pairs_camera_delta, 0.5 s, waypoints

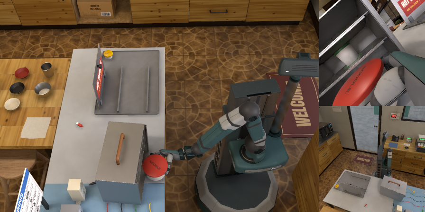R -18 309 1915, -63 69 -35, -77 -49 41, 96, tips 14 -19 119, 20 106 123, 3 102 126. Base. Camera 1775, -3 -60 -80

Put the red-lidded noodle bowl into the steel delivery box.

position x=-75 y=+3 z=+3 rotation rx=-0.1 ry=+0.0 rz=+0.3 grip=-2 thumb thumb_x=+1 thumb_y=+13 thumb_z=+3 index index_x=+0 index_y=-19 index_z=+5 middle middle_x=+2 middle_y=-19 middle_z=+0 | base forward=+0 left=+0 turn_left=+0.0
